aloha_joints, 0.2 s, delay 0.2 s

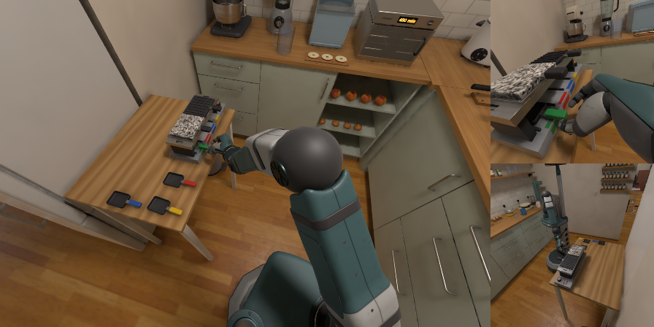R joints -61 43 106 -29 64, 352 610 61, -20 75 -62, 96 26 0, 17, tips 15 24 124, 15 69 125, 6 44 74. Torso joints 639. Base. Head 33 56. Camera 0 212 698, 47 30 -83, 54 -84 0
[-1.069, 0.750, 1.852, -0.510, 1.121, 0.18, 0.015, 0.024, 0.124, 0.015, 0.069, 0.125, 0.006, 0.044, 0.074, 0.639, 0.000, 0.000, 0.000, 0.575, 0.979]

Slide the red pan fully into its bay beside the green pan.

[-1.056, 0.608, 2.034, -0.548, 1.120, 0.20, 0.015, 0.023, 0.124, 0.015, 0.070, 0.125, 0.006, 0.044, 0.074, 0.639, 0.000, 0.000, 0.000, 0.574, 0.979]
